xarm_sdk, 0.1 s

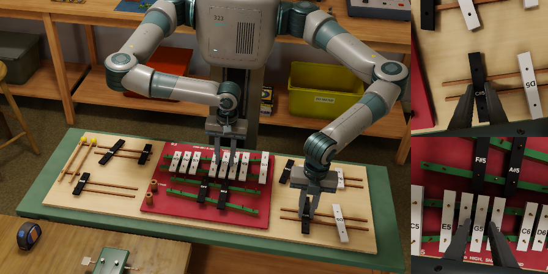R 534 34 886, 0 0 -100, 0 -100 0, 35. L 684 308 854, -1 0 -100, 0 100 0, 21. Base. Camera 1650 160 1909, -76 -13 -64, -18 98 1
right.set_servo_cartesian([534.0, 34.4, 885.5, 179.7, -0.3, 0.0])
right.set_gripper_position(235)
left.set_servo_cartesian([684.0, 307.9, 854.1, -180.0, -0.3, -179.8])
left.set_gripper_position(142)
base.move(0.0, 0.0, 0.0)

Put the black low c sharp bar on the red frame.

right.set_servo_cartesian([533.4, 33.8, 900.5, 179.8, -0.4, 0.0])
left.set_servo_cartesian([683.9, 308.2, 877.7, -180.0, -0.2, -179.8])
left.set_gripper_position(2)
base.move(-0.1, 0.2, 0.0)
